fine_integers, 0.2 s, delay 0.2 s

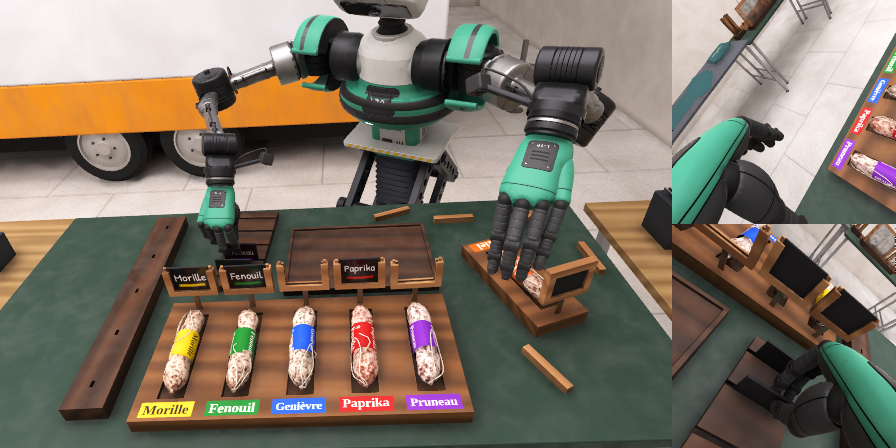R 576 -139 876, -5 -1 -100, 90 44 -5, 0, tips 15 39 124, 25 53 125, 6 53 125, -10 40 59, -21 40 53. L 626 419 1110, 0 0 -100, -100 0 0, 96, tips 15 12 123, 21 -106 124, 4 -106 125, -13 -107 122, -28 -104 102. Base. Camera 1148 475 1485, -70 -43 -57, -49 87 -5
57603,-13900,87571,-16416,-26316,578,0,1531,3930,12365,2450,5310,12526,574,5348,12454,-957,4018,5882,-2122,3992,5349,62629,41946,110982,-22201,22221,-60,9600,1510,1199,12309,2108,-10568,12423,400,-10622,12529,-1252,-10688,12155,-2813,-10439,10221,0,0,0

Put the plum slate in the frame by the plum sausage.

57481,-11135,91281,-16407,-26319,583,0,1710,5449,11806,2206,4442,12165,535,4780,12187,-1055,4195,5619,-2114,4075,5213,62597,41940,110992,-22200,22220,-60,9600,1510,1198,12309,2108,-10568,12423,400,-10622,12529,-1252,-10688,12155,-2813,-10439,10221,-12,2,1
